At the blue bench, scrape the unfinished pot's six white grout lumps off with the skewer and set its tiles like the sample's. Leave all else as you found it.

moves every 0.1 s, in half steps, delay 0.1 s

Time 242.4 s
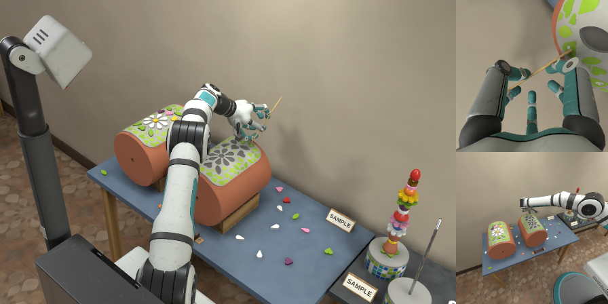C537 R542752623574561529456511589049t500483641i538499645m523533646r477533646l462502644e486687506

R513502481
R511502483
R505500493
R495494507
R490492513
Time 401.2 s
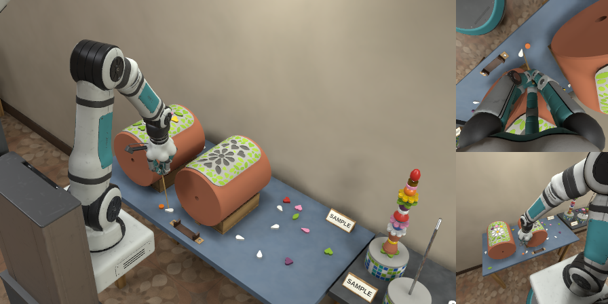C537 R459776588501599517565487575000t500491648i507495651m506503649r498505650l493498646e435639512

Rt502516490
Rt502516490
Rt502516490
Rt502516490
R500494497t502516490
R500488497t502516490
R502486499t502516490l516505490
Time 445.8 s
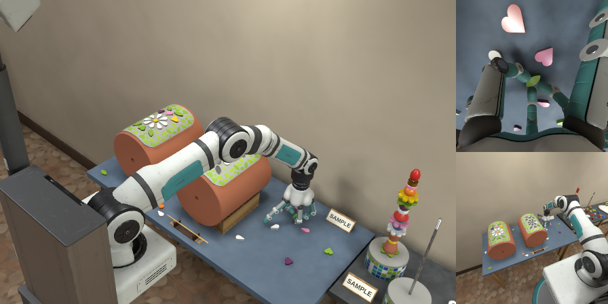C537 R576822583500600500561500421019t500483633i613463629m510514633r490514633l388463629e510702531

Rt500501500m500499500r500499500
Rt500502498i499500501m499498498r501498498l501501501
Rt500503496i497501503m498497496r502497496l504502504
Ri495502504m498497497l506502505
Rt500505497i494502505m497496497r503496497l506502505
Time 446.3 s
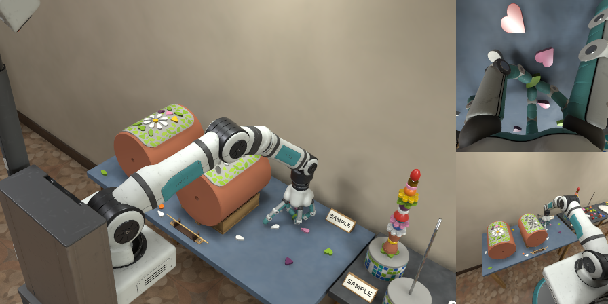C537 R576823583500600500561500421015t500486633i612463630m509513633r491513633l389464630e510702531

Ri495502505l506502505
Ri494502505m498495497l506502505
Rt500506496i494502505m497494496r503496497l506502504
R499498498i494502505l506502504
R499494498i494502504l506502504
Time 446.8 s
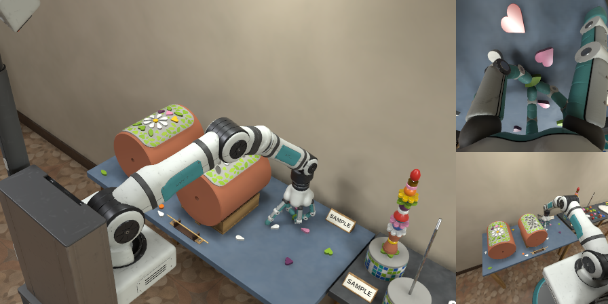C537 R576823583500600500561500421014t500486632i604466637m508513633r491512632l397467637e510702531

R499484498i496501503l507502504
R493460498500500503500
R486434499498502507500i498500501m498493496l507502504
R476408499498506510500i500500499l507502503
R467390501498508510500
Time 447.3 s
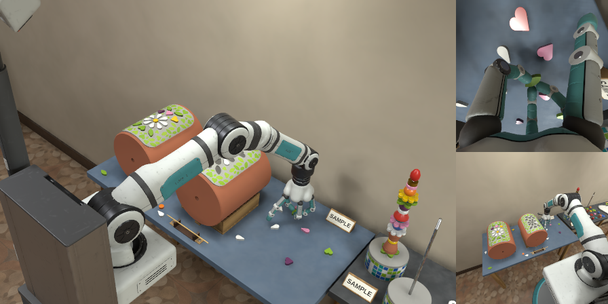C537 R575815583498600499561501421014t500486633i599468641m508513633r491512632l405469642e508697530

R463380502499510511500i498501501
R460378505499512511500i494502503
R455380509499518511500
R449384517502526512500
R437398527501540510500i495501502m498493495
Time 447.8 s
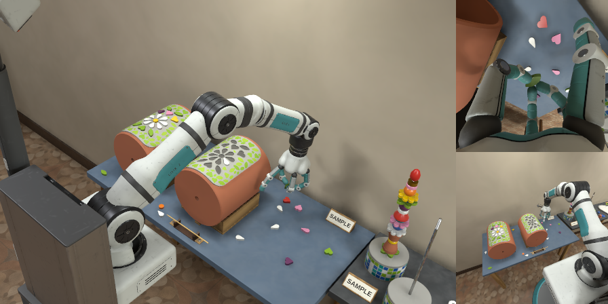C537 R565784584489599499552505414014t500486633i594470643m509513633r491512632l411471645e500678526

R427414538499552508500
R419436547501560507500
R417452551499564506500
R419462552498564507500
R423468551499562506500r502496498
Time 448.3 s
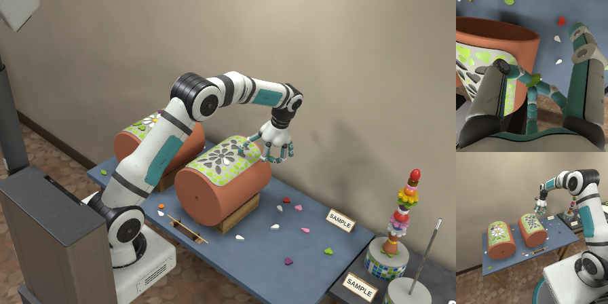C537 R545764595484598507506508400014t500486633i589471645m509513633r492512632l411471645e488664524

R434476542499552506500
R449480530501542504500
R469488518501526504500
R485492507501512502500
R496498501501504502500
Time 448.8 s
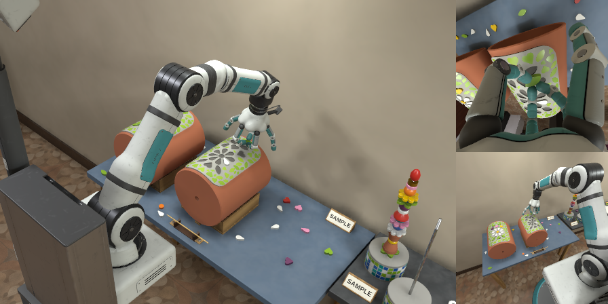C537 R529758606484598513463506407014t500486633i589471645m509513633r492512633l411471645e479659524

hold
hold
hold
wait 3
Rm498492495r501495497
hold
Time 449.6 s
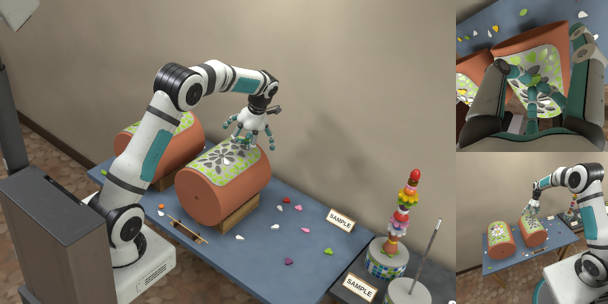C537 R528758606483598514461506408014t500486633i589471645m509513633r492512633l411471645e479658524

hold
R500502497500498500500
R500508500502494499500
R498514501502494499500
R498518501502494499500
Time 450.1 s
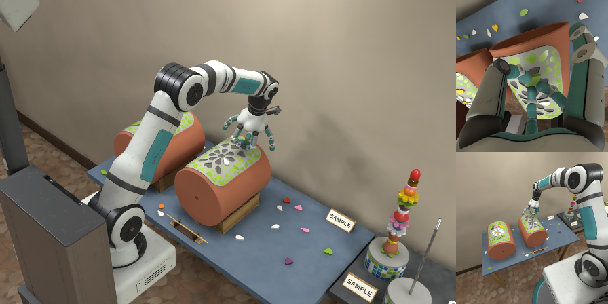C537 R528760607484598514464507407014t500486633i589471645m509513633r491512633l411471645e480659524

R498518501
R497516500
R497512497
R500508497
Rm499492495r502497498
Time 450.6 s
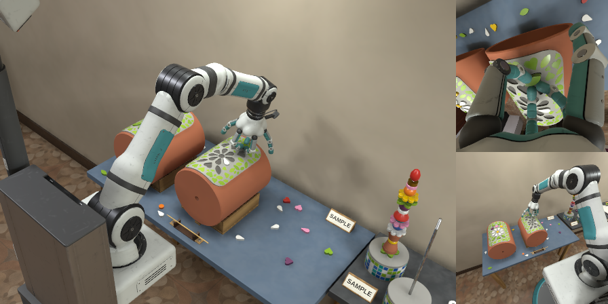C537 R528764607484598514466508406014t500486633i589471645m509513633r491512633l411471645e480660526

R502502496
hold
R499500496
R497500497
R497500500
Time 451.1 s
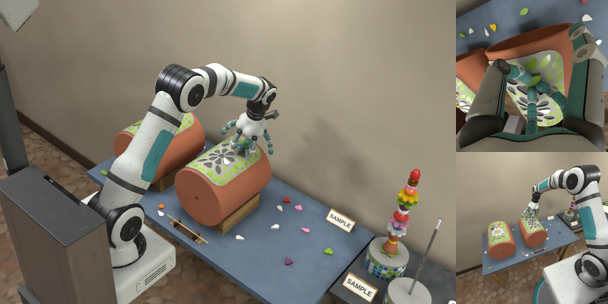C537 R528764607484598514466508406014t500485633i589471645m509512633r491512633l411471645e480660526

R498500501t500506496r501497498
R501500502t500507495
R502500499
hold
R500500497
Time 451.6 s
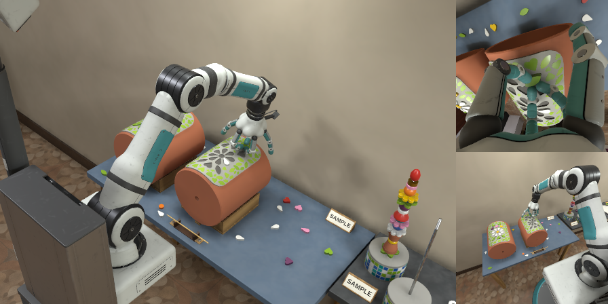C537 R528764607484598514466507406014t500486633i589471645m509513633r491512633l411471645e480661526

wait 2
R500498497t500503498m499496498r501498499
Rt500499500m500499500r500499500
Rm500501500r500501500
Rt500499500m501501500r499501500
Rt500498500m501502500r499502500
Rt500498500i502500499l498500499
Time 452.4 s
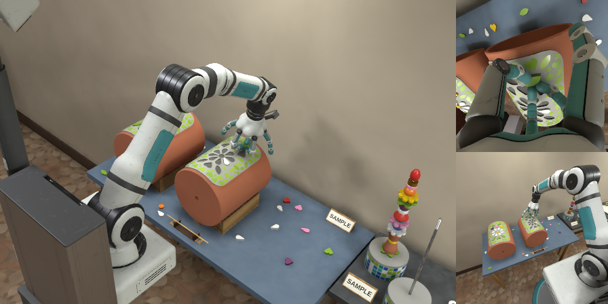C537 R528764607484598514466508406015t500485633i589471645m510513633r491512633l411471645e480660526

R500496497t500497500i511497494m501502500r498502500l487496493
Ri513496492m501501500l485495492
Ri517495490l482494489
Ri514496491l487496491
R500496497i511497492l491497493
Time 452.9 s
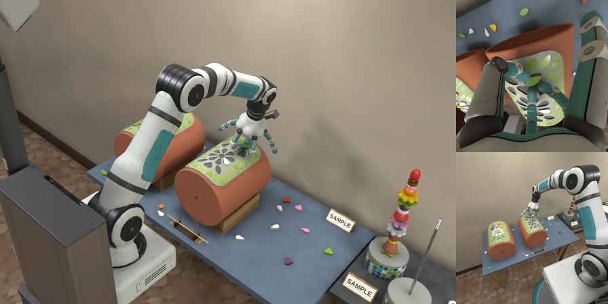C537 R528764607484598514466508406021t500481633i604466636m511515633r489515633l394466635e480660526

R502490496i505498495
R502488496i503499497l497499497
hold
R500496497
Ri504499496
hold
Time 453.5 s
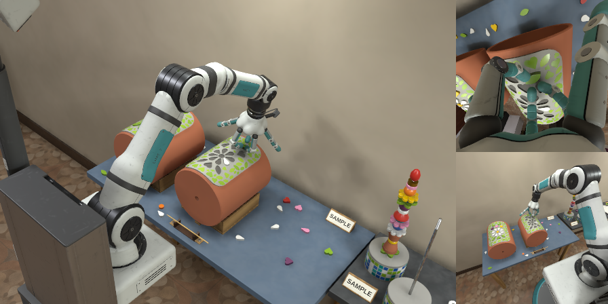C537 R528763607484598514466508406021t500481633i610464632m511515633r489515633l389464631e480660525

R502498496t500504500i503499497m497497500r503497500
R505496496t500505500m497496500r503496500
R505496496500498500500t500505500m497495500r503496500
R503498497t500505499i502499498m497495499r503495499
R499504498t500505499m497495499r503495499
R499508498t500505500m496496500r503496500
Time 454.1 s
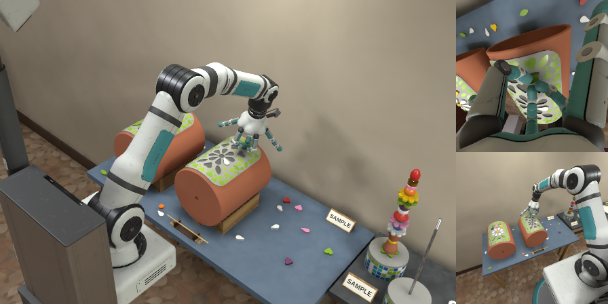C537 R529763607484598514467507406009t500488632i611464631m508510633r492510633l389464631e480660526

R497510500t500505501m496496500r503496500
R497512500t500504501m496496501r504496501
R497512500t500504500m496496502r505495502
Rt500507494i500500499m494494494r506494494l500500499
Rt500516486i497501502m489489487r511489487l502501502
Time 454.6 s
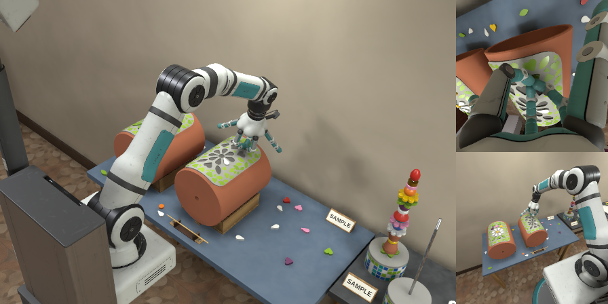C537 R529764607484598514467508406000t500493634i611464631m506504634r494505634l389464631e481661526

Rt500521478i495502505m486484480r514485479l505502504
Rt500520480i494502505m486485483r514485482l506502505
R499504498t500516484i499500501m488488486r512488485l504501503
R500500497t500502493i502499498m496499494r504499493l498499499
R506490492502496499500t500486501i506498495m506512500r494512501l493498494
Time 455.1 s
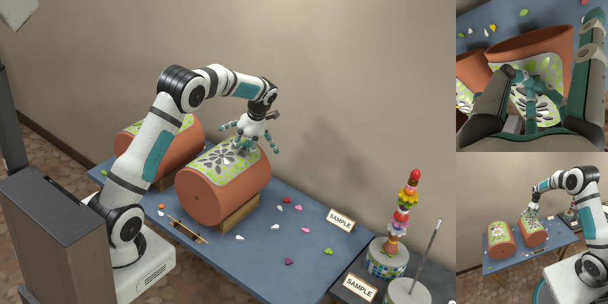C537 R529765607484598514467507406000t500495632i605466636m505504632r494504632l396466637e481661526

R516478482502490496500t500483500i507498493m509516501r492515501l493498494
R533476465502474493500t500483503i508498493r492515503l496499497
R552488444501456492500i504499496m506509502l496499496
R564504430502444490500i504499496l497499497
R568514425501438489500t500498500i502499498
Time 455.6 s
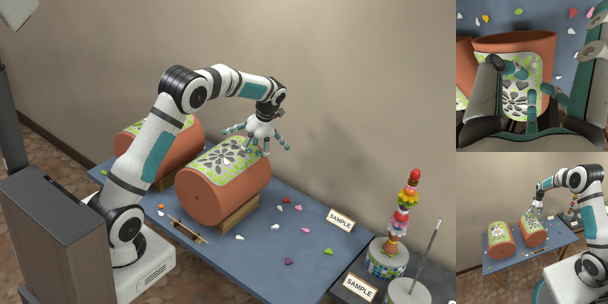C537 R537762599486598511491510401032t500476633i611464631m514519632r486519633l389464631e482660523

R563526426498436488500
R559540427497436490500
R550562432495440491500
R540582438495448491500
R526600447495460491500
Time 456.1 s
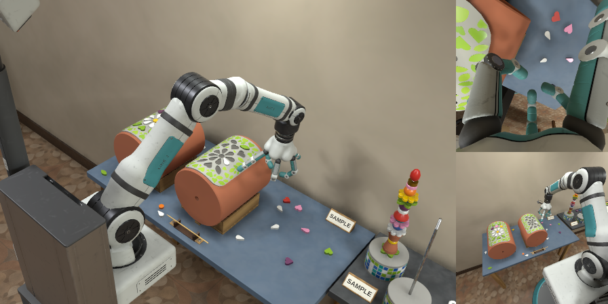C537 R553774580490600502547507412034t500475632i613463629m515520633r485520633l387464629e490663520

R517610455496472493500
R507616465499480493500
R503616469501484492500
R498604476501488492500
R496584483502490493500
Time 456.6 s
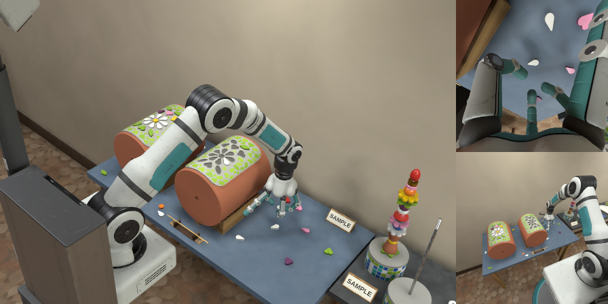C537 R557801570496600499565502424034t500475632i613463629m515520633r485520633l387464629e498672523

R495556488501490494500
R496530493
R495512497502498499500
hold
R499498498
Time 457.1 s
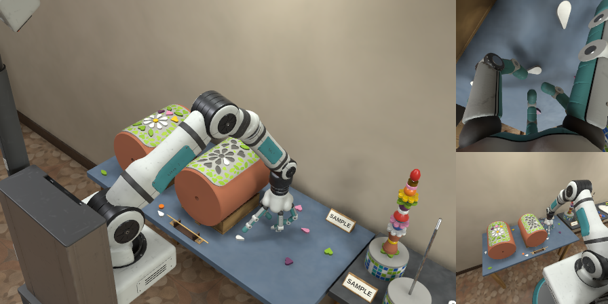C537 R556815568500600500570500429034t500475632i613463629m515520633r485520633l387464629e501678525

hold
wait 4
R507508505500502500500t500504500m498497500r503497499
R513518510500504500500t500505500m497496500r503495499
R511528509t500505500
R507528505t500504500m497496500r503496500
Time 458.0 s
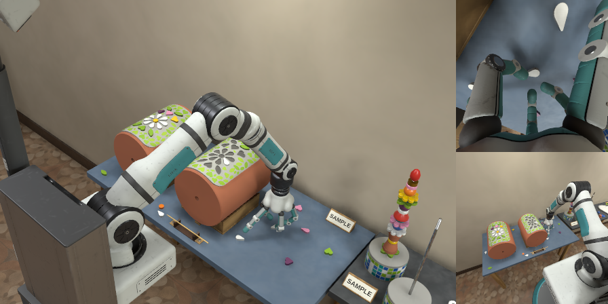C537 R558817569500600500569500427029t500478633i613463629m513518633r487518633l387464629e503681526

R504522502t500504500m497496500r503496500
R500514500t500504500m497496500
R499508498t500505500m497496500r503496500
Rt500505500m497496500r503496500
Rt500505500m497496500r503496500
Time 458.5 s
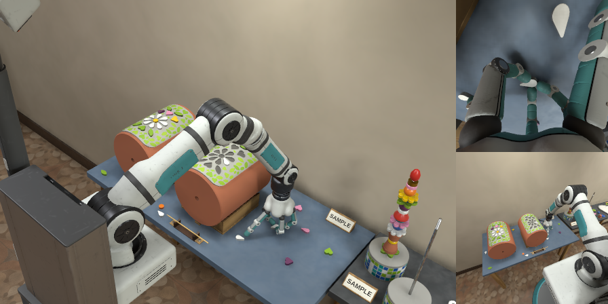C537 R558823570500600500569500427016t500484632i613463629m509513633r490513632l387464629e504685527

Rt500501499m499499499r501499499l501500501
Rt500503497i498501502m498498497r502498497l504501503
R499500498500502500500t500503496i495501504l506502505
Rt500503497i494502505l506502505
Ri495502504l506502505
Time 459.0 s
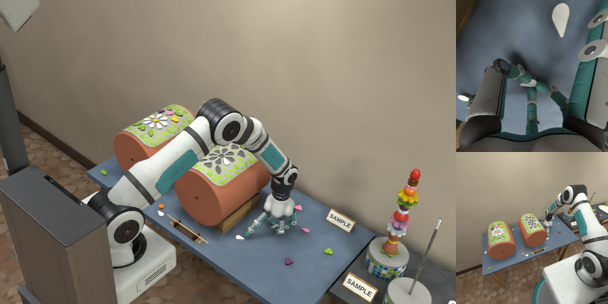C537 R558823570500600500568500427013t500486633i611464631m509512633r491512633l391465632e504685527

Ri494502505l506502504
Ri494502505m498497498l506502505
Rt500503498i494502505r502497498l506502504
R500496497t500504497i494502504m498496497r502496497l506502504
R499486498l507502504
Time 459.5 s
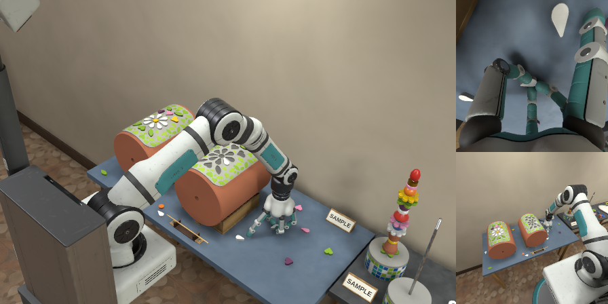C537 R558823570500600500568500427013t500486632i603467638m508512632r492512632l398467638e504685527

R496464498498502501500t500505497i496501503m497496497l507502504
R493442498498504504500i495502503l507502504
R487418497499504506500l506502503
R480400498499502508500i499500501l505502502
R474390501498502510500i498500501r503496497
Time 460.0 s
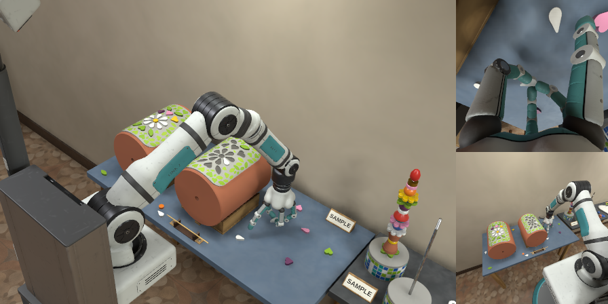C537 R557811570497600499566501425013t500486632i596469643m508512632r491512632l408470644e501678525

R469390503498502510500
R462392508499502508500i502499498
R456396513499504508500
R447402521501512507500
R441410529504522507500
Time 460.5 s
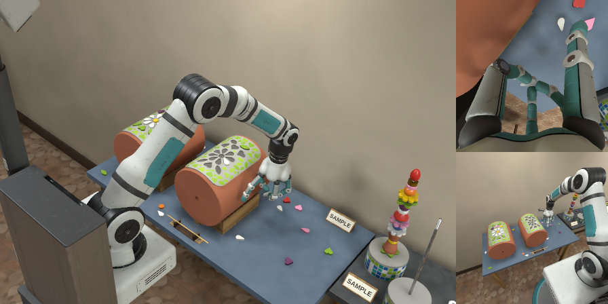C537 R548783572490599498565505424013t500486632i593470645m508512632r491512632l411471645e490662519

R433424535505534509500
R427438543506544510500
R426452546508550509500
R429462546508550509500
R440470537505544509500
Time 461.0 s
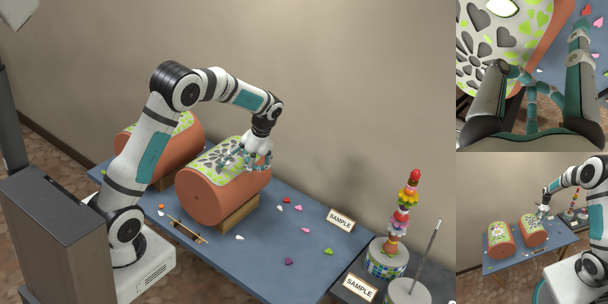C537 R529764582484598508535513407013t500486632i594469644m508512632r491512632l411471645e477652514

R453478529505534509500
R473486517505522506500
R485492507503510503500
hold
hold
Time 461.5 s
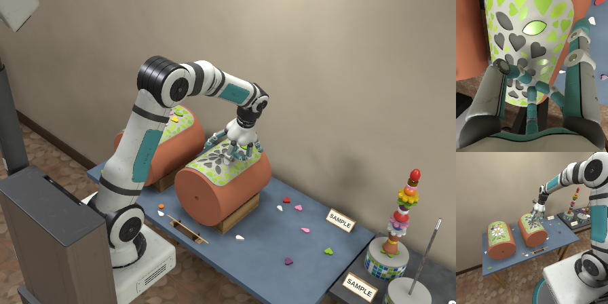C537 R518759590482597516508517402013t500486632i594469644m508512632r491512632l411471645e472648512

hold
hold
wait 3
Rm498495497r502496497
hold
hold
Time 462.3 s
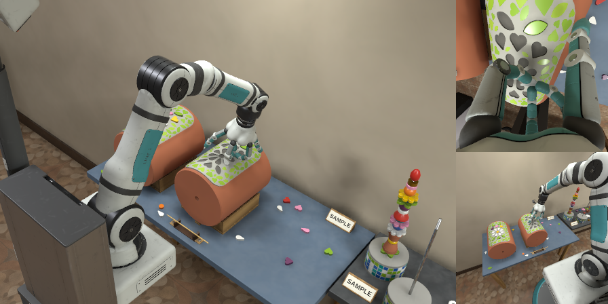C537 R518759590482597516508517402013t500486632i594469644m508512632r491512632l411471645e472648512

R499504498500506500500
R499510498498510501500
R497514500498508501500
R496516501498506501500
R496518501
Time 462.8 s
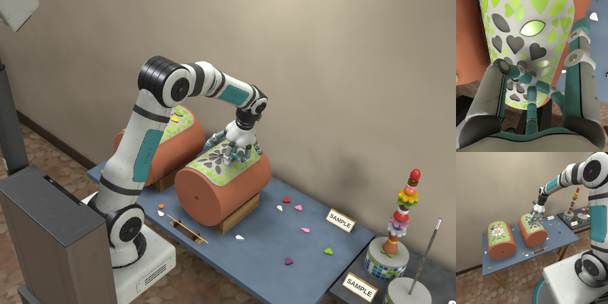C537 R518762590482597516503517401013t500486632i594469644m508511633r491511632l411471645e472649513

R497516500501502502500
R499510498
R499506498
R500504497
hold
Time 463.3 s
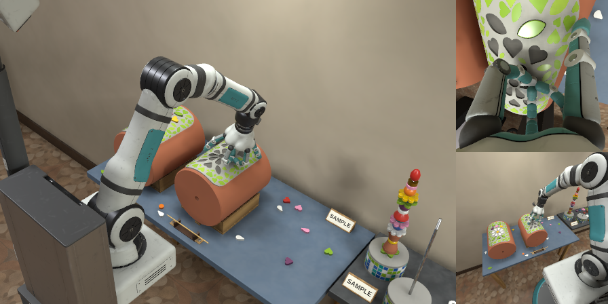C537 R517765591481597516501517401013t500486632i594469644m508512633r491512632l411471645e473650515

hold
R499500496
R497498497
R496498498
R498498501
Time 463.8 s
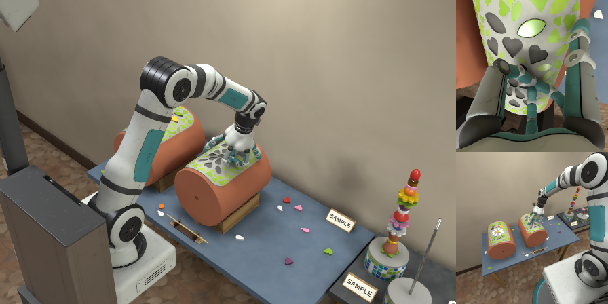C537 R517765591481597516501517401013t500486632i594469644m509511633r491511632l411471645e473650515

R501498502
hold
R500498497
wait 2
Rt500503498i503499498m499498499r501498499
R502496496t500499500i501500500m500499500r500499500
R502490496m500501500r500501500
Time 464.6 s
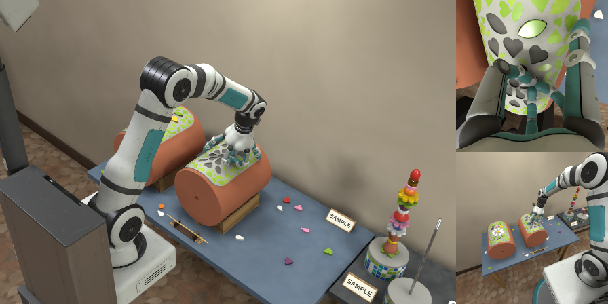C537 R517765591481597516501517401013t500486632i594469644m509511633r491512632l411471645e473650515

R503486495m501501500r499501500
Rt500498500i501499499m501502500r499502500l498499499
R500496497t500497500i509497493m502503500r498503500l488496493
Rt500497500i513496491l484495491
Ri513496490l486495492
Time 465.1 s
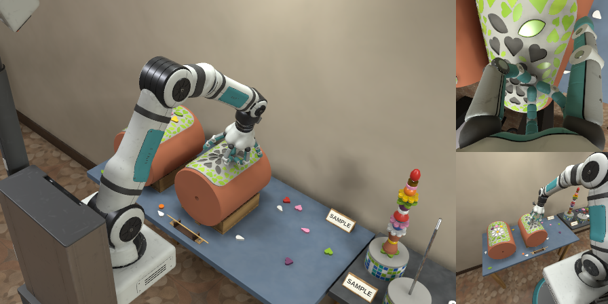C537 R517763591481597516501517401018t500483632i598468641m510513633r490513632l405469642e473650514

Rt500502500i512496490m498498500r501499500l485495489
R497496497t500505500m497496500r503497500
R496494498499500498500
R496496498t500505500m497496499r503496500
R497500500t500505500m497496499r503496500
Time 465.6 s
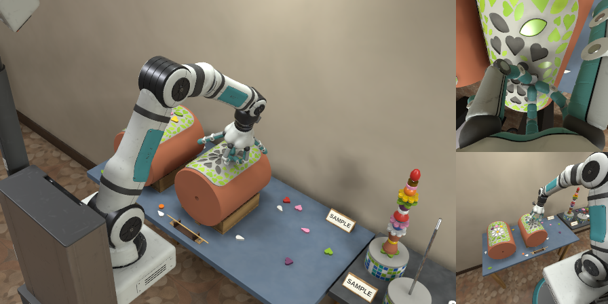C537 R517763591482597516501516401012t500487633i612463630m508511633r492512632l388464630e472649514

R499504498t500505500m497496500r502496500
R497508500t500505500m497496500r503496500
R497512500t500505500m496496501r503496500
R497512500t500504500m496495502r504496500
R497510500r505496501
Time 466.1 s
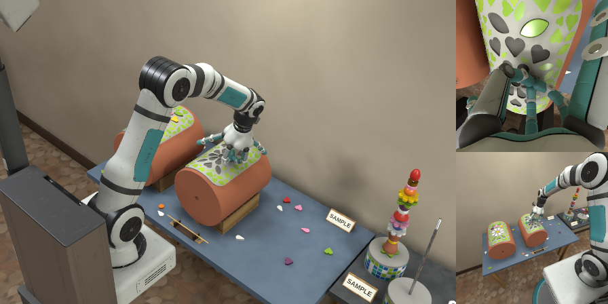C537 R516765591482597516501516401000t500494633i612463629m506505633r493507633l387463629e473650515

Rt500505496i500500501m496497496r505497496l501500501
Rt500513489i496502504m491491490r510491490l505501504
Rt500520480i494502505m487485482r513486482l506502505
R497508500t500520480i495502505m486484482r514485482
R499504498t500510488i501500499m491492489r508493488l501500501
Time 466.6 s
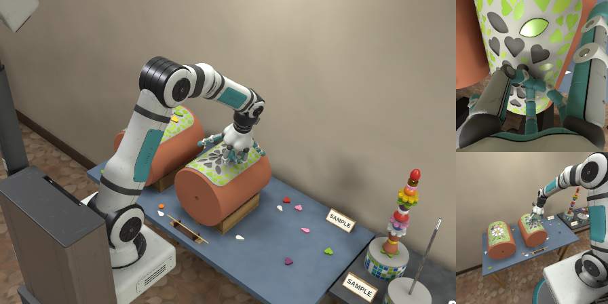C537 R516765591482597516501516401000t500496632i606465635m506504632r493505632l392465633e473650515

R502498496t500491497i503499498m502508497r497508498l497499497
R515488490502494499500t500477500i504499497m508516500r490518501l495498496
R533478480503486497500t500477502i504499497m512520503r492515501l495499496
R560486463502474496500t500483503i504498496m510515503r492514502
R584506451502462493500i504499496
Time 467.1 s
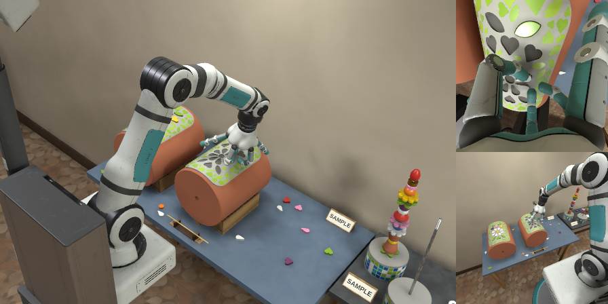C537 R520763589482597515506517402026t500478631i608465633m511516631r487517632l388463630e473650514

R594528445502454493500i504499496
R593540443499452493500
R589548444499452493500
R587554445501452492500
R584560445501452492500
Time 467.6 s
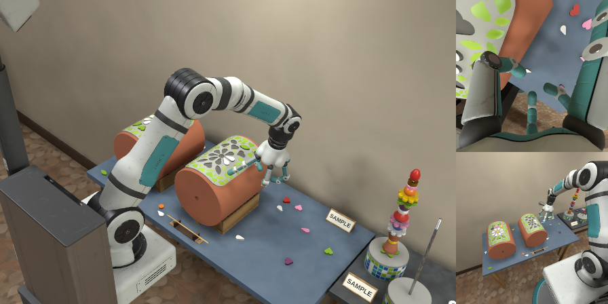C537 R546772574483598508550516415042t500471632i613464629m517524633r483524632l387464629e487657514

R584562445501452492500
R583564446502452493500
R582564445504454492500
R580564443502454490500
R579564445501452489500
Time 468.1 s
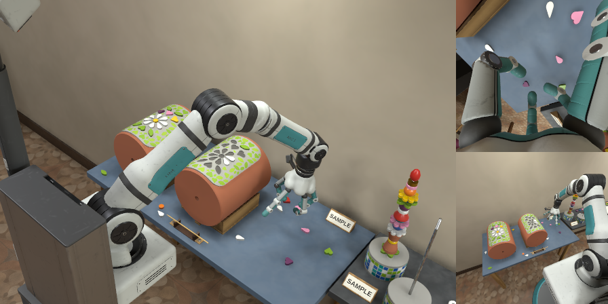C537 R569790560486599503582513445042t500471632i613464629m517524633r483524632l387464629e502670514

R579566445501452489500
R579564445501452489500
R576562444501452489500
R572560445501454489500
R561550454501462489500
